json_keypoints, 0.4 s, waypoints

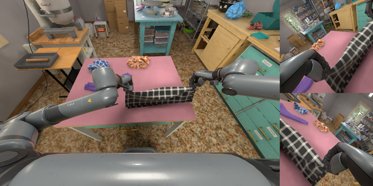R 478 -317 274, -2 4 -100, 95 31 -1, 0, tips 17 50 119, 24 56 124, 6 58 124, -13 53 121. L 442 60 274, -4 -12 -99, -97 23 1, 0, tips 16 -45 121, 24 -56 124, 6 -56 124, -13 -51 121. Base. Head 0 54. Camera 123 0 700, 58 0 -81, 0 -100 0
{"right": {"points": [480.5, -321.8, 393.7, 468.4, -320.1, 273.9, 487.5, -314.0, 273.7], "thumb": [17.2, 49.6, 118.8], "index": [24.3, 55.8, 123.8], "middle": [5.6, 58.1, 124.3], "ring": [-13.1, 52.8, 121.0]}, "left": {"points": [446.4, 73.8, 393.2, 432.2, 62.0, 274.2, 451.7, 57.5, 274.0], "thumb": [15.8, -45.2, 121.3], "index": [24.3, -56.0, 124.3], "middle": [5.6, -56.0, 124.0], "ring": [-12.9, -50.9, 120.7]}, "base": [0.0, 0.0, 0.000], "head": [-0.001, 0.950]}

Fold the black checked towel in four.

{"right": {"points": [471.5, -320.2, 412.8, 457.7, -315.6, 293.2, 476.5, -308.7, 293.0], "thumb": [21.3, 68.9, 108.0], "index": [23.3, 39.3, 116.4], "middle": [5.6, 48.3, 119.6], "ring": [-13.2, 52.7, 121.0]}, "left": {"points": [438.6, 87.6, 410.2, 422.1, 70.3, 292.2, 441.4, 65.4, 291.9], "thumb": [21.5, -71.5, 107.3], "index": [22.4, -38.2, 116.2], "middle": [5.6, -46.0, 119.1], "ring": [-13.0, -51.3, 120.7]}}
